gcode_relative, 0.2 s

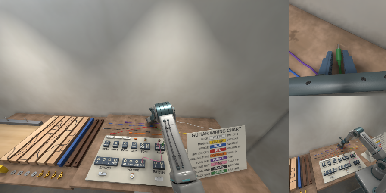R 763 161 16, 56 38 -74, 56 -83 0, 21. Base. Camera 12 155 770, 85 5 -53, 6 -100 0

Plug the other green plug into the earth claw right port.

G91 G1 X0.0 Y0.0 Z0.0 A0.1 B-0.1 C0.0 S0.3
